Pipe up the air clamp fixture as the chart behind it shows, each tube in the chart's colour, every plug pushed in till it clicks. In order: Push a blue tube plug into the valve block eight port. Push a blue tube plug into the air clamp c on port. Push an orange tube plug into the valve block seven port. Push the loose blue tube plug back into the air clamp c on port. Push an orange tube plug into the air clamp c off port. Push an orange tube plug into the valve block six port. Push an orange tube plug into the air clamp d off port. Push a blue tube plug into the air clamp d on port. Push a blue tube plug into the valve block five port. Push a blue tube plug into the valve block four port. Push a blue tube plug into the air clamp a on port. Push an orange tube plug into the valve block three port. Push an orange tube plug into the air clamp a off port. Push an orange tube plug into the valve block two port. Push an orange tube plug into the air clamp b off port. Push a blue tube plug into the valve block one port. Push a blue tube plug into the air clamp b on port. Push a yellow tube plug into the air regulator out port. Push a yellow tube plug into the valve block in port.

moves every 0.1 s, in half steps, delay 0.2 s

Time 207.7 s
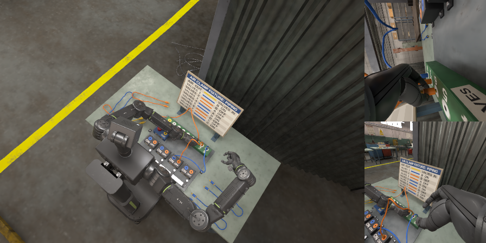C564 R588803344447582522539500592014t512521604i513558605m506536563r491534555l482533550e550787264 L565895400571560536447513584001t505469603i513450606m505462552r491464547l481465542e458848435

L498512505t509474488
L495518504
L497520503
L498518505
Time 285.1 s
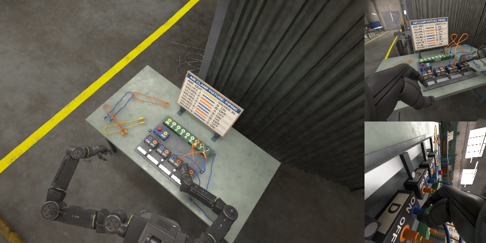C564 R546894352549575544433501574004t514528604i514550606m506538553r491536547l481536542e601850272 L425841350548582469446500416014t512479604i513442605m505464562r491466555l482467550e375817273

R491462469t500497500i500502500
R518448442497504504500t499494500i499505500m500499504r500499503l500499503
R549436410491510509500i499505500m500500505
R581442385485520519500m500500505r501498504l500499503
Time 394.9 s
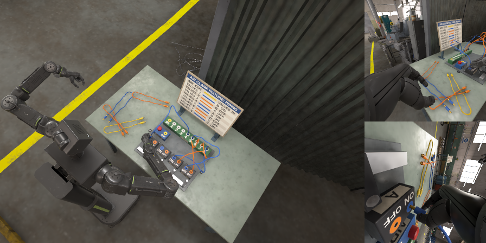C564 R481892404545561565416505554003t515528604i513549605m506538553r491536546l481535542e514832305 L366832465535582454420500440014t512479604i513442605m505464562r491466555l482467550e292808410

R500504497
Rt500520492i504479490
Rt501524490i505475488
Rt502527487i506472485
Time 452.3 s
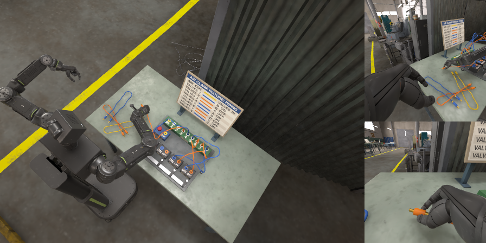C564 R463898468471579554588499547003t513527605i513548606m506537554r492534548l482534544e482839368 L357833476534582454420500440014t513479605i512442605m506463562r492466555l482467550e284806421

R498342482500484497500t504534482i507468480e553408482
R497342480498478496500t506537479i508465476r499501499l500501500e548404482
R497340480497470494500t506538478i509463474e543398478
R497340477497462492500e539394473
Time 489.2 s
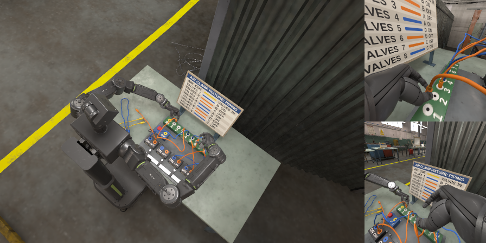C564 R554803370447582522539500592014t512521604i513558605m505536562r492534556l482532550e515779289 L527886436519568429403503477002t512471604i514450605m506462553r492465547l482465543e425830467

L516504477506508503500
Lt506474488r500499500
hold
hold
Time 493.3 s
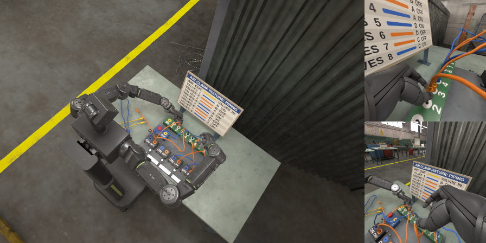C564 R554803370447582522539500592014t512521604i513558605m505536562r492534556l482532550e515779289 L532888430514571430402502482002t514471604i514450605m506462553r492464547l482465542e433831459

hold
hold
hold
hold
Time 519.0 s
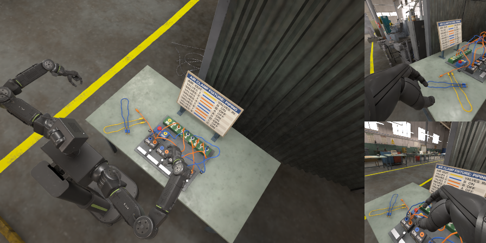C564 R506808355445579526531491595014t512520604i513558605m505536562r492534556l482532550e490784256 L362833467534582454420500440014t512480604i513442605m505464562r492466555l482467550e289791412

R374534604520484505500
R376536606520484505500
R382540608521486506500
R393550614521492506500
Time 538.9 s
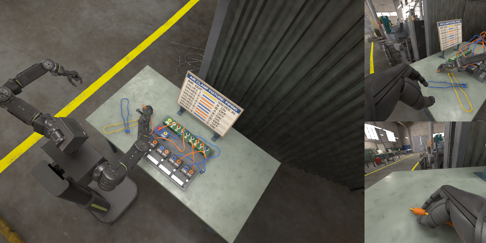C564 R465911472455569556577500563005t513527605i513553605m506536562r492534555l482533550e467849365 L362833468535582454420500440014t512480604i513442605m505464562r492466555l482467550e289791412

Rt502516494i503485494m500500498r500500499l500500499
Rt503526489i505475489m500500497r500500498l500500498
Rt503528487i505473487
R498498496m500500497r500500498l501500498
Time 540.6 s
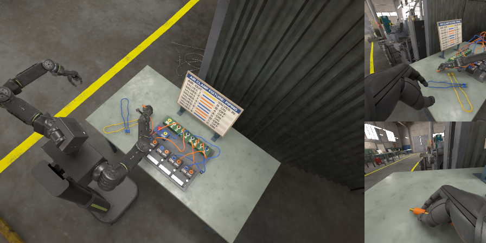C564 R465909472455569556577500563002t512530604i513550605m506538553r492535548l482534543e469849364 L362833468535582454420500440014t512480604i513442605m505464562r492466555l482467550e289791412

R493354472503490506500
R491346469503488506500
R491344469500484503500e580414479
R492344468499482501500e573400484
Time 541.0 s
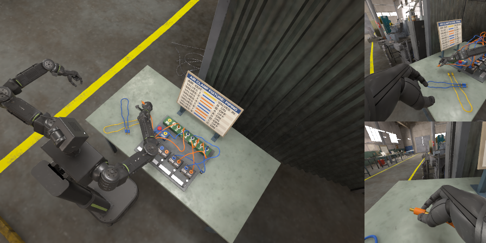C564 R465888469451567555575500566002t512530604i513550605m506538553r492536547l482535543e483843359 L362833468535582454420500440014t512480604i513442605m505464562r492466555l482467550e289791412

R495344468494476497500
R497342465493472493500
R500342462490466488500
R502342458487462482500
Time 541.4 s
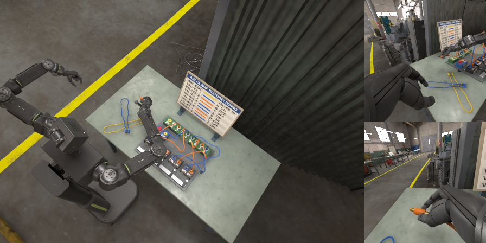C564 R463863465446568550568501573002t512530604i513550605m506538553r492536547l482535543e496828355 L362833468535582454420500440014t512480604i513442605m505464562r492466555l482467550e289791412

R503342456485458478500
R503342456486454474500
R506344450488452472500e507394484
R509348440489450471500
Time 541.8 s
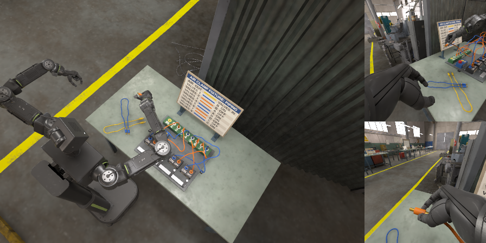C564 R464841459445575536555500584002t512530604i513550605m506538553r492536547l482535543e503808352 L362833468535582454420500440014t512480604i513442605m505464562r492466555l482467550e289791412

R518358426490450466500
R525370409492450462500
R536390391494452459500
R544408377496454458500
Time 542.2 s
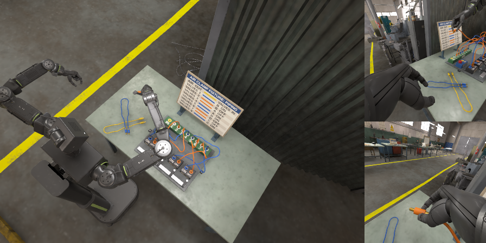C564 R466815448454588515528498596002t512530604i513550605m506538553r492536547l482535543e504792348 L362833468535582454420500440014t512480604i513442605m505464562r492466555l482467550e289791412

R550424368499456458500e526464414
R552434363502456458500e525472406
R555446360506458459500e523474390
R558456357507458460500e520482379
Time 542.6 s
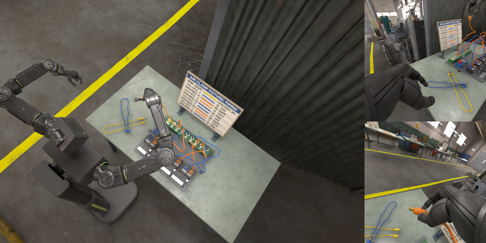C564 R474800428474596504502496600002t512530604i513550605m506538553r492536547l482535543e508784337 L362833468535582454420500440014t512480604i513442605m505464562r492466555l482467550e289791412

R563472357509460462500e516494369
R565488355510462466500e508506360
R569508356510464469500
R571522358512464473500
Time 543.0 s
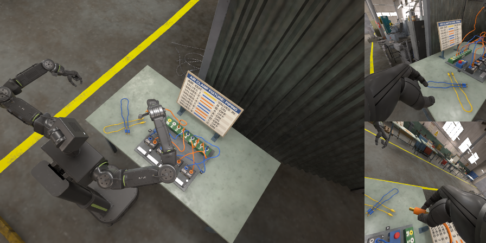C564 R483794408493600505481493598002t512530604i513550605m506538553r492536547l482535543e512781317 L362833468535582454420500440014t512480604i513442605m505464562r492466555l482467550e289791412

R573536360512466476500
R572544365513468477500
R568560369513470477500
R560578378512470476500
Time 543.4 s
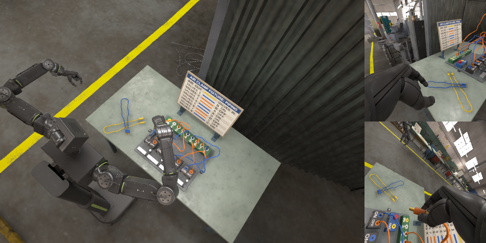C564 R494797385508599513460491591002t512530604i513550605m506538553r492536547l482535543e512788293 L362833468535582454420500440014t512480604i513442605m505464562r492466555l482467550e289791412

R544602398509472476500
R527624421506476476500t505528487
R508640450502480477500
R495650470501484479500
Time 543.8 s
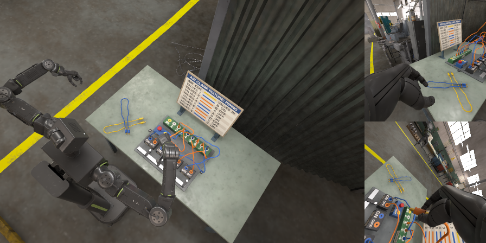C564 R505809366518596523444491583002t512530604i513550605m506538553r492536547l482535543e504799271 L362833467535582454420500440014t512480604i513442605m505464562r492466555l482467550e289791412

R485654486499488480500
R483654495501490479500
R482654502502494480500
R485654510505496480500
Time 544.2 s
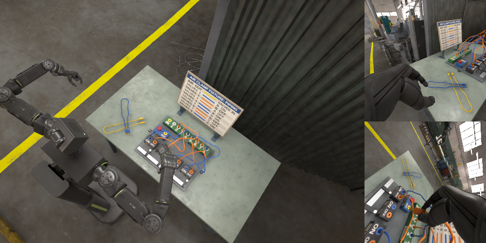C564 R506836360529592526435498576002t512530604i513550605m506538553r492536547l482535543e497803260 L362833467535582454420500440014t512480604i513442605m505464562r492466555l482467550e289791412

R486652520509502481500
R491650530512504481500
R494638538515506481500
R498624542516506483500
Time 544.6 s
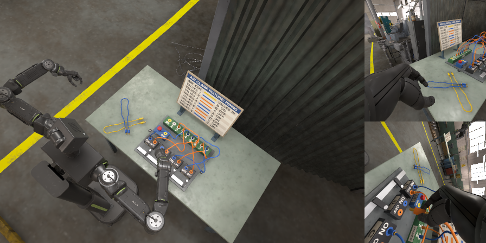C564 R504862362539588529435504575002t512530604i513550605m506538553r492536547l482535543e497803261 L362833467534582454420500440014t512480604i513442605m505464562r492466555l482467550e289791412

R506606547519504482500
R517584555522498480500
R526560557523496478500
R530536553519494480500
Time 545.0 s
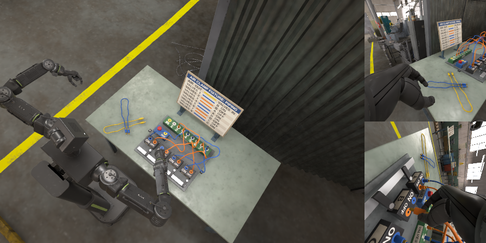C564 R506882370549580535438504578002t512530604i513550605m506538553r492536547l482535543e504808271 L362833468534582454420500440014t512480604i513442605m505464562r492466555l482467550e289791412

R527518542515496484500
R519506523510498490500
R509500511
hold
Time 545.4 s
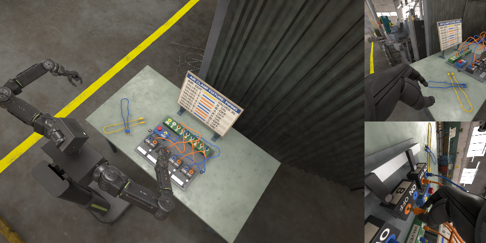C564 R510889378555571544435503576002t512530604i513550605m506538553r492536547l482535543e507816279 L362833468534582454420500440014t512480604i513442605m505464562r492466555l482467550e289791412

hold
hold
hold
hold
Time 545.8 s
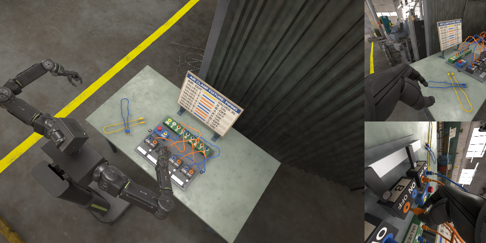C564 R511889379556569545435503576002t512530604i513550605m506538553r492536547l482535543e507817279 L362833467535582454420500440014t512480604i513442605m505464562r492466555l482467550e289791412

R501498501
hold
hold
hold
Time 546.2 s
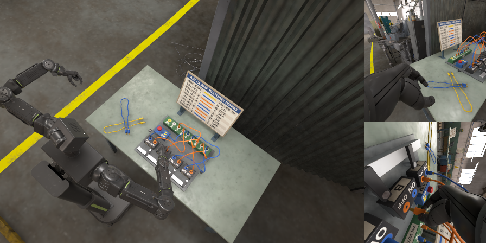C564 R511888379556569545435503576002t512530604i513550605m506538553r492536547l482535543e507817280 L362833467535582454420500440014t512480604i513442605m505464562r492466555l482467550e289791412

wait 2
R499502499
R496508499
R494514500
R496512499
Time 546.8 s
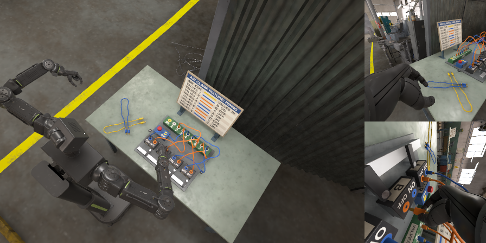C564 R511889379556569545435503576002t512530604i513550605m506538553r492536547l482535543e507817280 L362833467535582454420500440014t512480604i513442605m505464562r492466555l482467550e289791412

R496510499
R499506499
R499506499
R500508497
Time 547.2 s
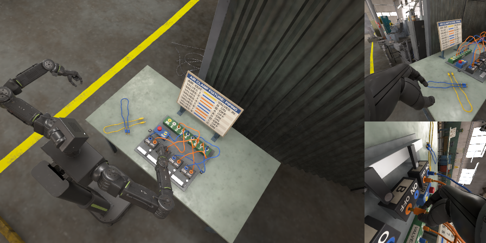C564 R511891380556569545435503576002t512530604i513550605m506538553r492536547l482535543e507819280 L362833468535582454420500440014t512480604i513442605m505464562r492466555l482467550e289791412

R500508497
hold
hold
hold
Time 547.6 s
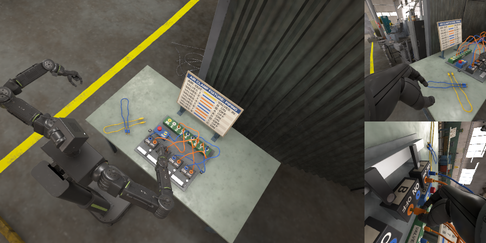C564 R511892380556569545435503576002t512530604i513550605m506538553r492536547l482535543e507819281 L362833467535582454420500440014t512480604i513442605m505464562r492466555l482467550e289791412

R498502496511496500500
R500506492517494499500
R501510487516494498500
R501514487508496500500t506528486
R501520493
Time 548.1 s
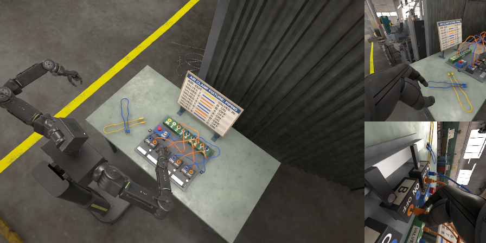C564 R510892380556568548435501576002t511530604i513550605m506538553r492536547l482535543e506822279 L362833468535582454420500440014t512480604i513442605m505464562r492466555l482467550e289791412

R501522496
R501524496
R503526497
R504524496t510526487i506472486
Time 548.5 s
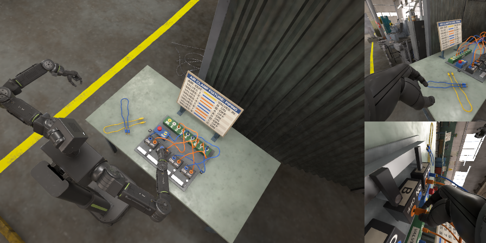C564 R510894379555565553433497574001t510531604i513551605m506538553r492536547l482535543e504825277 L361833467535582454420500440014t512480604i513442605m505464562r492466555l482467550e289791412

Rt508526487
hold
hold
hold
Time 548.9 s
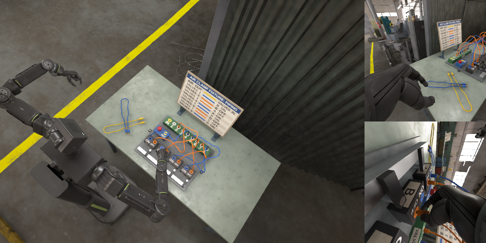C564 R510896378555565553433496574000t507533603i513549605m506538553r492536547l482535543e503827276 L361833467535582454420501440014t512480604i513442605m505464562r492466555l482467550e289791412

R507504498
R508498497
hold
R508504497
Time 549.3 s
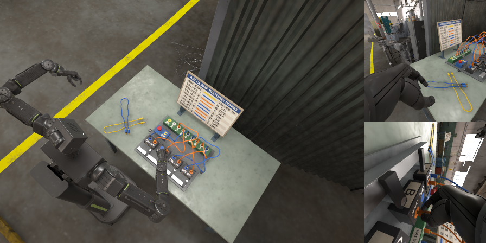C564 R510896378555565553433496574000t507534602i513549605m506538553r492536547l482535543e503827276 L361833467535582454420501440014t512480604i513442605m505464562r492466555l482467550e289791412

R507512498
R506518497
R506520497t506524489
hold
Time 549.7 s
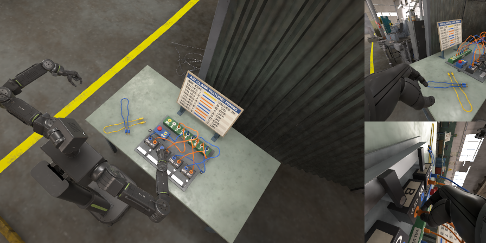C564 R510896378555565553433496574000t508533603i513549605m506538553r492536547l482535543e503827276 L361833467535582454420500440014t512480604i513442605m505464562r492466555l482467550e289791412

hold
hold
R510514501
hold
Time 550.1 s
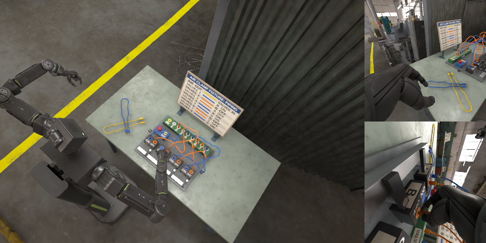C564 R510897377555565553433496574000t505534602i513550605m506538553r492536547l482535543e502828276 L361833467535582454420501440014t512480604i513442605m505464562r492466555l482467550e289791412

hold
R504504498500500500500t509518493i504480491
R500498500t503506498i501493498
R499492504497500503500t500499500i500501500
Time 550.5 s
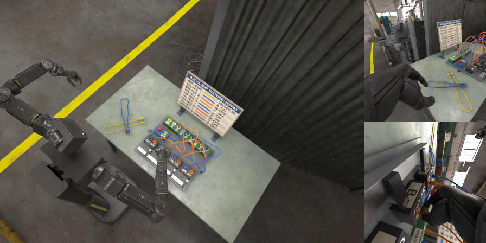C564 R510897377555564553433496574000t504534602i513550605m506538553r492536547l482535543e502828276 L361833467535582454420501440014t512480604i513442605m505464562r492466555l482467550e289791412

R500488506492500506500t500499500
R502486507487500507500t500499500i500503500
R503484506485500508500t500500499i500503500
R503484506485500508500t500494499i500506500m500500501r500499501l500499501
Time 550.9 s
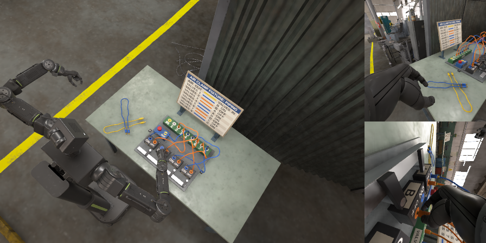C564 R509896378554566553433496574000t505531603i513550605m506538553r492536547l482535543e503826276 L362832467534582454420500440014t512480604i513442605m505464562r492466555l482467550e289791412

R503484506486500509500t502492500i499505500m500500503r500499504l500499503
R503490503t505492501m500500505r500499503
R503494500493500504500t506495501m500500505l501498503
Rt504499501r500498503l501499504
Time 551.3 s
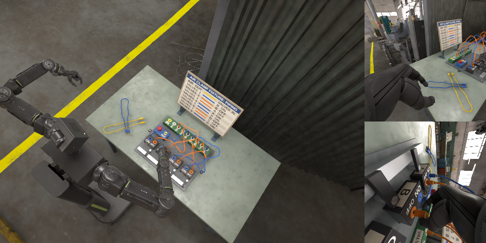C564 R510893379550573546433499574011t507524603i513556605m506538555r492535550l482534545e508818282 L362833468535582454420500440014t512480604i513442605m505464562r492466555l482467550e289791412

hold
Rm499500502
Rr500500502l500500501
Rl500500501
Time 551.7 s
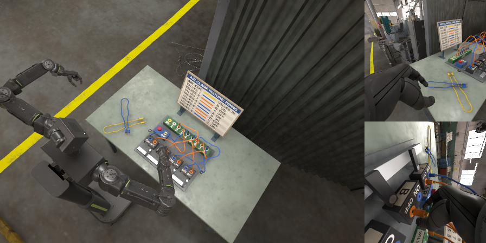C564 R510893379549575545433500574014t512521604i512557605m506538559r492533553l482533549e509816283 L362833467535582454420500440014t512480604i513442605m505464562r492466555l482467550e289791412

Rm500500501
Rm500500501r500501501
R498500496m500500501
Rm500500501
hold
Rm500500501
hold
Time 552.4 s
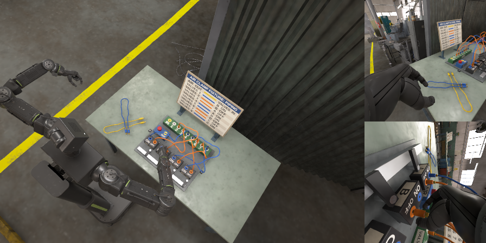C564 R510893379549575545433500574013t512521604i512557605m505537561r492534555l482533550e509816283 L362833467535582454420500440014t512480604i513442605m505464562r492466555l482467550e289791412

hold
R500498500
R503498503t500502500i500498500
Rt500505500i500496500
hold
Rt500504500i500496500
